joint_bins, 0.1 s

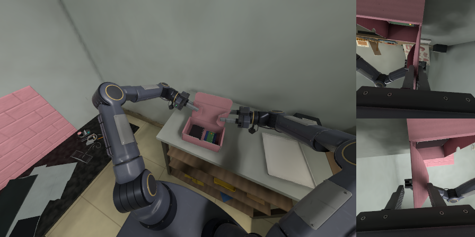R joints 3 45 8 80 54 70 63, 540 6 156, -7 96 -26, -100 -7 2, 50. L joints 36 43 33 80 33 74 71, 534 152 154, 1 -96 -27, 100 2 -4, 7. Torso joints 387. Base. Camera 44 35 619, 60 29 -75, 43 -90 0

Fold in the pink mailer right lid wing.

128 128 128 128 128 128 128 24 128 128 128 128 128 128 128 11 128 128 128 128
